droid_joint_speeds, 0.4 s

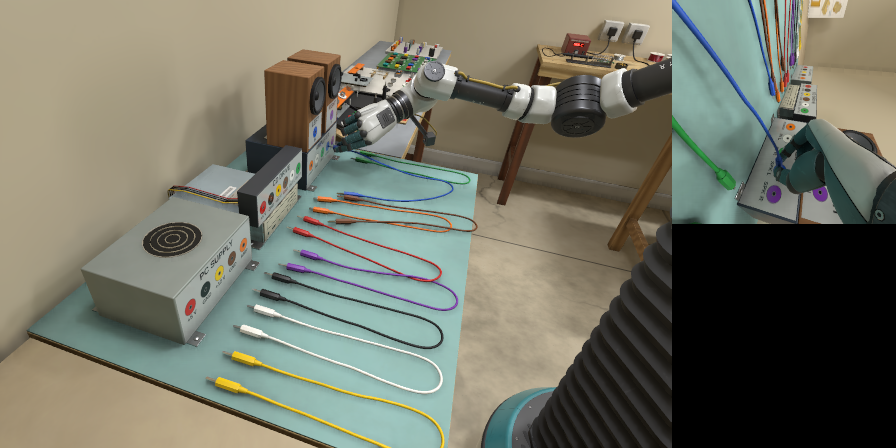R joints 31 40 65 79 -47 -113, 635 -505 55, 75 -32 -58, 44 90 7, 1, tips 14 35 124, 16 57 126, 7 45 63, -10 42 57, -21 42 52. Torso joints 338. Base. Camera 776 351 464, -13 -80 -59, -99 12 6

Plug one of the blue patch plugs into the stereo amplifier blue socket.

[0.03, -0.01, -0.04, 0.00, -0.01, -0.02, 1.00, 0.000, 0.000, 0.000, 0.000, 0.000, 0.000, 0.000, 0.000, 0.000, 0.000, 0.000, 0.000, 0.000, 0.000, 0.000, 0.000, 0.000, 0.000, 0.000]
